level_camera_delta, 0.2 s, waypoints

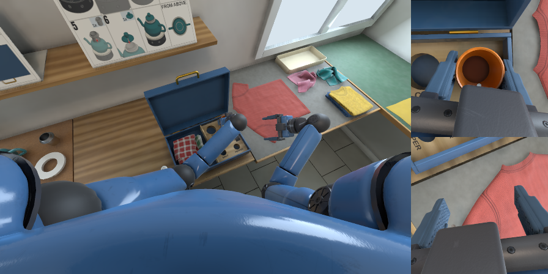R 312 654 381, -53 78 35, -8 -45 89, 93. L 111 713 466, -12 82 56, 98 0 21, 59. Base. Head 0 63. Camera 783, 0 89 45, 100 0 0

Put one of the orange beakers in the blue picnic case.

R500500500 L500504500500499500496 B500500500
